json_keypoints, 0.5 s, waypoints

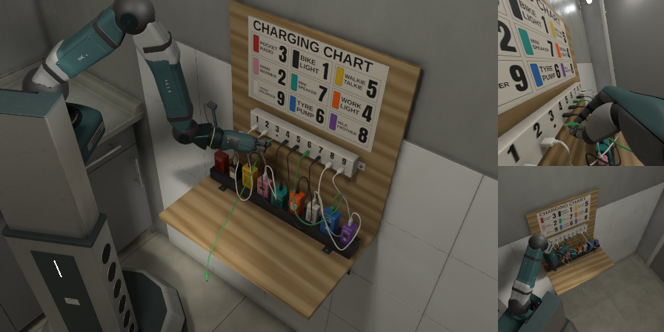R 168 -572 1066, 60 -61 -51, -60 -77 21, 0, tips 15 36 124, 16 55 126, 7 45 62. Base. Camera -938 -707 1989, 73 12 -67, 16 -99 0
{"arm": {"points": [95.4, -498.2, 1127.3, 173.7, -564.2, 1063.9, 161.6, -579.5, 1068.1], "thumb": [15.5, 35.7, 124.0], "index": [16.0, 55.4, 125.9], "middle": [6.6, 45.2, 62.4]}, "base": [0.0, 0.0, 0.000]}

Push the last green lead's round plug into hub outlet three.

{"arm": {"points": [100.7, -505.7, 1131.3, 180.9, -567.0, 1065.7, 168.7, -582.7, 1068.5], "thumb": [16.7, 48.2, 120.0], "index": [18.1, 42.0, 120.6], "middle": [6.6, 45.2, 62.3]}}
